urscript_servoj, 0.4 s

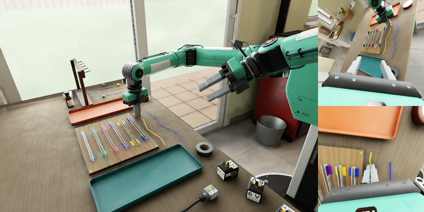R joints 75 78 -73 87 87 -91 -89, 544 -605 12, 1 1 -100, -99 -12 -1, 1. L joints 127 -2 -105 107 -124 46 34, 492 -258 219, 59 -61 -53, -69 -4 -72, 60. Torso joints 494. Camera 949 102 476, -53 -71 -46, -78 62 -5
servoj([1.3084, 1.3593, -1.2793, 1.5133, 1.5162, -1.5921, -1.5491]) # right
rq_move(253) # right
servoj([2.2094, -0.0396, -1.8320, 1.8681, -2.1664, 0.8028, 0.5905]) # left
rq_move(116) # left
set_torso([0.494])

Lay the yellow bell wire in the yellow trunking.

servoj([1.3298, 1.3574, -1.2622, 1.5133, 1.5222, -1.6327, -1.5433]) # right
rq_move(255) # right
servoj([2.2099, -0.0387, -1.8317, 1.8697, -2.1673, 0.8037, 0.5914]) # left
